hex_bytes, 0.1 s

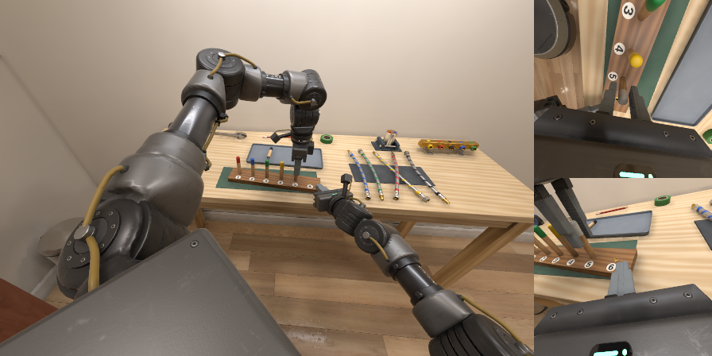R 187 502 537, -20 33 92, 98 0 21, 0. L 109 460 588, 0 100 1, 15 -1 99, 23. Camera 535, 0 65 76, 100 0 0

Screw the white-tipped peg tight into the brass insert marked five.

800800800800800800FFF80B7FE7F77FC7E656BCA3
